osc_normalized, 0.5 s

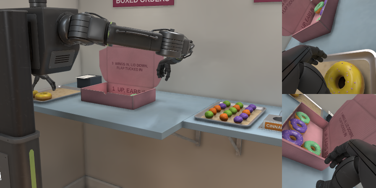R 566 -251 1005, 6 16 -98, 31 93 17, 34, tips 13 16 104, 18 63 106, 3 63 105, -11 63 102, -23 65 92. L 350 373 907, 0 0 -100, -64 77 0, 81, tips 13 18 100, 18 -95 100, 3 -96 102, -11 -97 99, -23 -94 81. Base. Camera -760 -1003 1262, 81 54 -22, 55 -83 0

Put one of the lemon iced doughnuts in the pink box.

[0.000, 0.000, 0.000, 0.000, 0.000, 0.000, 0.15, 0.000, 0.000, 0.000, 0.000, 0.000, 0.000, 0.000, 0.000, 0.000, 0.000, 0.000, 0.000, 0.000, 0.000, 0.000, -0.005, 0.002, -0.207, 0.000, 0.000, 0.000, -1.00, 0.000, 0.000, 0.000, 0.000, 0.000, 0.000, 0.000, 0.000, 0.000, 0.000, 0.000, 0.000, 0.000, 0.000, 0.000, 0.000, 0.000, 0.000]
